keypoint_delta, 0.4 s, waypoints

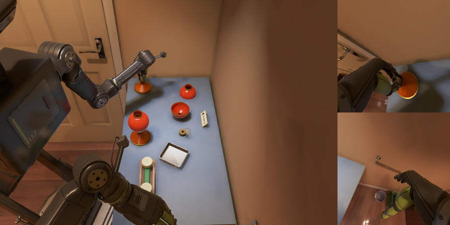R -44 666 240, 0 100 0, 96 0 -29, 96, tips 15 -12 123, 21 106 124, 4 106 125, -13 107 122, -28 104 102. L -140 958 1111, -1 100 2, 52 2 -86, 18, tips 15 -30 124, 24 -63 126, 6 -63 125, -9 -40 66, -21 -39 59. Base. Camera 1054, 1 75 66, 100 -1 0

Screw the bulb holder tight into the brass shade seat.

R499500500 L499502500480500512522501486t502483495i498511496m500510496r499500497l500500498 B500500500
